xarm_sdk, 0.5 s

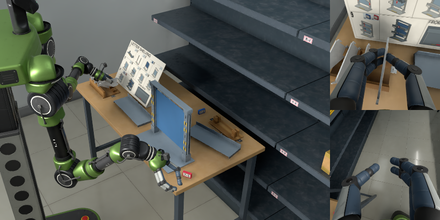R 484 -507 290, 38 -66 -64, -87 -50 1, 23, tips 0 -21 145, 12 19 147, -12 19 147. L 487 681 100, 68 32 -66, 35 -93 -9, 0, tips 0 8 144, 12 -6 146, -12 -6 146. Base. Camera 77 -1554 1421, 27 78 -57, 94 -33 0
right.set_servo_cartesian([483.5, -506.5, 289.7, 179.5, -49.9, -59.5])
right.set_gripper_position(155)
right.move_thumb(0.0, -20.8, 145.1)
right.move_index(11.5, 19.4, 146.8)
right.move_middle(-11.5, 19.2, 146.7)
left.set_servo_cartesian([486.6, 681.4, 100.0, -172.3, -47.9, 15.0])
left.set_gripper_position(0)
left.move_thumb(0.0, 8.2, 144.2)
left.move_index(11.5, -5.8, 146.0)
left.move_middle(-11.5, -5.8, 146.3)
base.move(0.0, 0.0, 0.0)

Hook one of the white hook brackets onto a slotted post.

right.set_servo_cartesian([483.5, -507.3, 289.4, 179.7, -49.8, -59.7])
right.set_gripper_position(157)
right.move_thumb(0.0, -21.1, 145.1)
right.move_index(11.5, 19.6, 146.5)
right.move_middle(-11.5, 19.4, 146.4)
left.set_servo_cartesian([504.8, 568.1, 112.3, -171.3, -46.8, 18.9])
left.move_thumb(0.0, -16.9, 128.8)
left.move_index(11.5, 15.5, 134.5)
left.move_middle(-11.5, 16.5, 134.0)
